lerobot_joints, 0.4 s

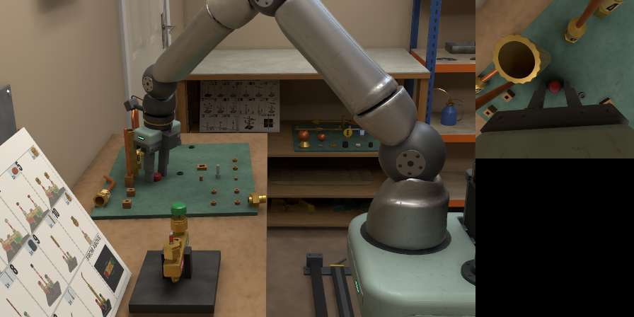R joints 14 36 -17 96 14 42 -7, 557 -256 24, 12 -7 -99, -49 -87 0, 37. Torso joints 477. Base. Camera 291 1065 549, 5 -94 -35, -100 -5 -2
{"j1.pos": 13.8, "j2.pos": 36.4, "j3.pos": -16.8, "j4.pos": 96.0, "j5.pos": 14.1, "j6.pos": 41.6, "j7.pos": -7.3, "grip.pos": 33, "t1.pos": 476.6, "forward.pos": 0.0, "left.pos": 0.0, "turn_left.pos": 0.0}

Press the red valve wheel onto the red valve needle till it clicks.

{"j1.pos": 13.6, "j2.pos": 35.7, "j3.pos": -17.0, "j4.pos": 96.4, "j5.pos": 13.9, "j6.pos": 41.5, "j7.pos": -7.2, "grip.pos": 0, "t1.pos": 476.7, "forward.pos": 0.0, "left.pos": 0.0, "turn_left.pos": 0.0}
